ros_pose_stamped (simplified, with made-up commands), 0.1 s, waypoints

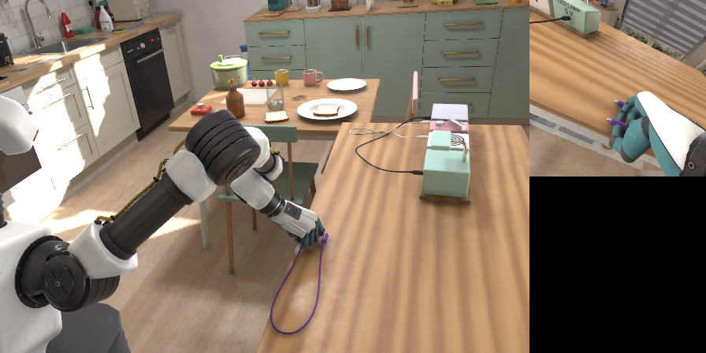R 517 -473 789, 26 -1 -97, -3 -100 0, 0, tips 19 36 105, 19 57 106, 7 44 70, -10 40 62, -21 40 56. Base. Camera -361 -703 1468, 83 30 -47, 29 -95 -10
pose: {position: {x: 0.5165, y: -0.4732, z: 0.7888}, orientation: {x: 0.991, y: -0.016, z: 0.132, w: 0.003}}
gripper: {position: 0.0000}
thumb: {thumb_x: 0.0185, thumb_y: 0.0358, thumb_z: 0.1049}
index: {index_x: 0.0189, index_y: 0.0568, index_z: 0.1065}
middle: {middle_x: 0.0067, middle_y: 0.0440, middle_z: 0.0698}
ring: {ring_x: -0.0097, ring_y: 0.0400, ring_z: 0.0617}
little: {little_x: -0.0211, little_y: 0.0395, little_z: 0.0558}
base: {forward: 0.0000, left: 0.0000, turn_left: 0.000}

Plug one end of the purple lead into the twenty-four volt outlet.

pose: {position: {x: 0.5167, y: -0.4773, z: 0.8443}, orientation: {x: 0.991, y: -0.019, z: 0.131, w: 0.001}}
thumb: {thumb_x: 0.0185, thumb_y: 0.0438, thumb_z: 0.1009}
index: {index_x: 0.0199, index_y: 0.0478, index_z: 0.1025}
middle: {middle_x: 0.0066, middle_y: 0.0440, middle_z: 0.0658}
ring: {ring_x: -0.0097, ring_y: 0.0410, ring_z: 0.0578}
little: {little_x: -0.0208, little_y: 0.0400, little_z: 0.0528}
base: {forward: -0.0006, left: 0.0000, turn_left: 0.000}
